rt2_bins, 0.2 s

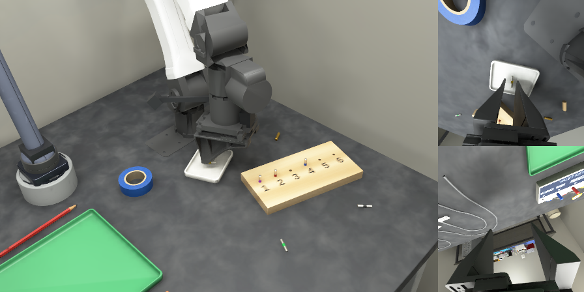R 315 -296 123, 59 3 -81, 13 98 13, 75. L 173 243 28, 8 -6 -100, -42 90 -9, 22. Camera 713 -217 631, -57 52 -64, 70 72 -4

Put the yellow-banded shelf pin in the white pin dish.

0 128 128 128 128 128 128 0 130 128 128 128 126 128 179
